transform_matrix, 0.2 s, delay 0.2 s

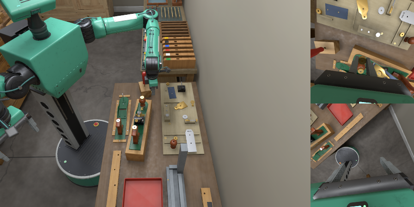R 376 -438 523, 0 0 -100, 0 -100 0, 110. L 522 221 218, 1 0 -100, 55 -83 0, 23. Base. Camera 931 -551 1116, -30 58 -76, 90 45 -1
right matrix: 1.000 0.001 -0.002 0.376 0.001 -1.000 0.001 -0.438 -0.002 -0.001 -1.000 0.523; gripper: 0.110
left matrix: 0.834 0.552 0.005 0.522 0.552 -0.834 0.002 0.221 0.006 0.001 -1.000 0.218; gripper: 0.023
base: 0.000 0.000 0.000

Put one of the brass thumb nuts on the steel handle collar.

right matrix: 1.000 0.001 -0.001 0.376 0.001 -1.000 0.001 -0.439 -0.001 -0.001 -1.000 0.523
left matrix: 0.712 0.702 -0.004 0.466 0.702 -0.712 0.003 0.119 0.000 -0.005 -1.000 0.217; gripper: 0.017
